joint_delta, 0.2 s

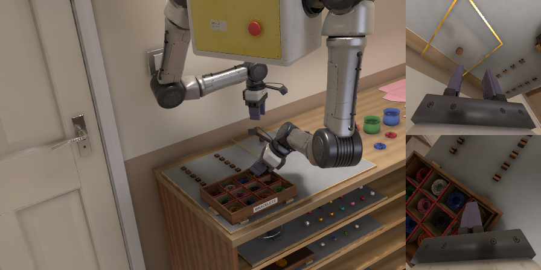R joints -14 5 -49 88 37 -62 100, 115 105 55, -28 62 -73, 91 41 0, 0. L joints -4 28 -26 112 23 -95 -45, 329 234 150, 0 0 -100, -98 -21 0, 40. Torso joints 602. Base. Camera -1022 -697 864, 67 60 -43, 63 -77 -11

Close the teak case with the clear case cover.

R486517490553487482530518 L499500500499500501500500 T501 B500500500
